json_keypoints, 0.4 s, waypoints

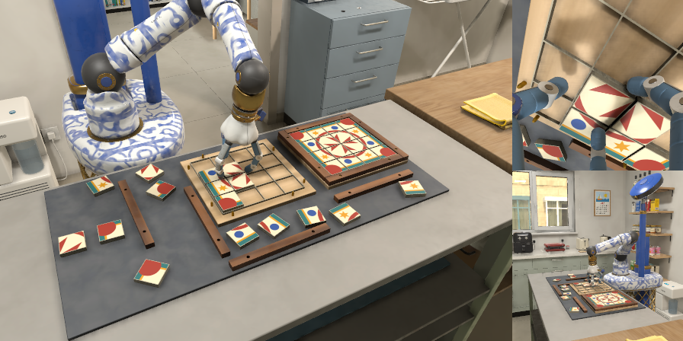R 393 225 45, -13 -17 -98, 99 -3 -13, 70, tips 0 -42 147, 37 21 147, -38 23 147. Base. Camera 1181 -119 680, -70 37 -61, 46 89 1
{"arm": {"points": [408.7, 244.6, 162.1, 348.5, 226.3, 50.5, 437.9, 223.3, 39.1], "thumb": [0.0, -42.3, 146.5], "index": [36.9, 21.0, 146.7], "middle": [-38.2, 23.0, 147.1]}, "base": [0.0, 0.0, 0.000]}

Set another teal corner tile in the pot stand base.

{"arm": {"points": [427.2, 221.4, 185.1, 366.6, 203.2, 73.6, 456.5, 200.2, 62.1], "thumb": [0.0, -42.2, 146.6], "index": [36.8, 21.2, 146.8], "middle": [-37.5, 22.1, 146.4]}, "base": [-0.1, 0.1, 0.000]}
